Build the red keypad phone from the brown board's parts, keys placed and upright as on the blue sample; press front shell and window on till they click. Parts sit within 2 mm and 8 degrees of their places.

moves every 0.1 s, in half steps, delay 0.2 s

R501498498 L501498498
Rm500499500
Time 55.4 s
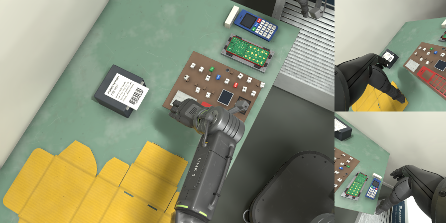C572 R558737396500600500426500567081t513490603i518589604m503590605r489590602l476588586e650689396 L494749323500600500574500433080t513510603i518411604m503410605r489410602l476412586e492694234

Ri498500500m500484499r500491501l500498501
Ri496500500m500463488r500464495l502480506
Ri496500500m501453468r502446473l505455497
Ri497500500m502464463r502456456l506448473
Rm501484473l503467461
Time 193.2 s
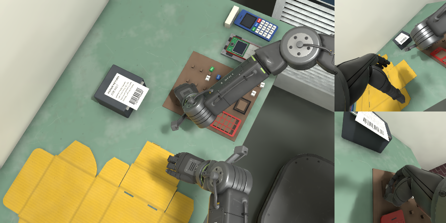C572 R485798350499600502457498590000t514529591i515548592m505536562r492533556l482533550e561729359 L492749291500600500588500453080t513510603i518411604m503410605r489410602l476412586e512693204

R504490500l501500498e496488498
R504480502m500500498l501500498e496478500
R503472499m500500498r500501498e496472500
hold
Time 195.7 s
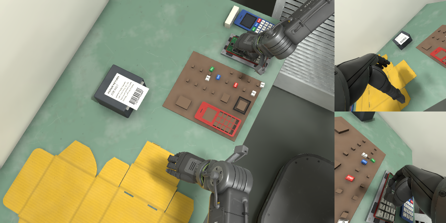C572 R535789386509600500420507560000t514529591i515548592m505536558r492534551l482533546e611710402 L493749291500600500588500453080t513510603i518411604m503410605r489410602l476412586e513694204

R525520517
R512518508
R505516503
R504510500
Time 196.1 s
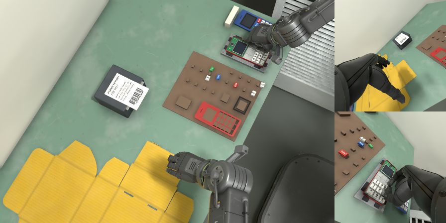C572 R544793392511599500416509554000t514529591i515548592m505536558r492534551l482533546e623714404 L493749291500600500588500453080t513510603i518411604m503410605r489410602l476412586e512693204

R504506497
R502502496
R499502497
R497500496t501503498
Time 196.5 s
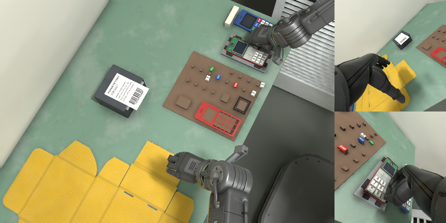C572 R545796392511599500416509554000t514529591i515548592m505536558r492534551l482533546e623715404 L493749291500600500588500453080t513510603i518411604m503410605r489410602l476412586e512693204

R497500496
R497500496
hold
hold
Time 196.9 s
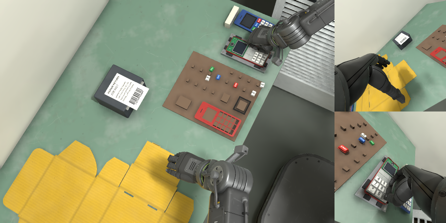C572 R544796392511599500416509554000t515529590i515548592m505536558r492534551l482533546e623715404 L493749291500600500588500453080t513510603i518411604m503410605r489410602l476412586e512693204

R501498498
hold
hold
hold
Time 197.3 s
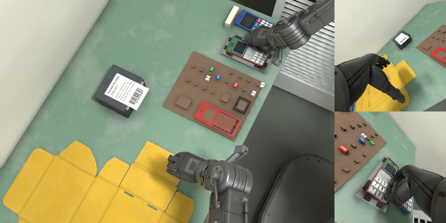C572 R544796392511599500416509554000t515529590i515548592m505536558r492534551l482533546e622715404 L493749291500600500588500453080t513510603i518411604m503410605r489410602l476412586e512693204

hold
hold
hold
Rt500501499i500499499
Rt499500500i500499500
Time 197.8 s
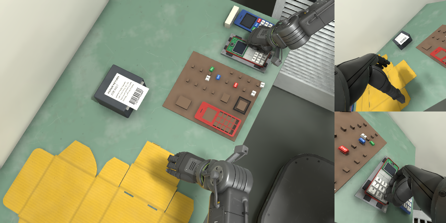C572 R544796392511599500416509554000t515529590i515548592m505536558r492534551l482533546e622715404 L493749291500600500588500453080t513510603i518411604m503410605r489410602l476412586e512693204

Rt500499500i500501500
Rt500498500i500502500
R501498498t501497500i500503500
Rt500499500i499503500m500500502r500500502l500500501
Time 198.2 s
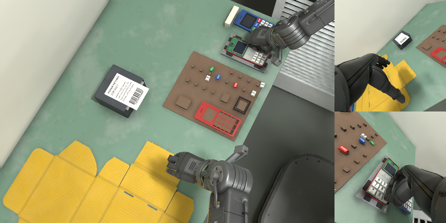C572 R544796392511599500416509554001t514529590i515548592m505536558r492534551l482533546e622715404 L493749291500600500588500453080t513510603i518411604m503410605r489410602l476412586e512693204

Rm500500503
Ri500501500m500500504l500500502
R501496498m500500502r500500502
R501490498m500500502
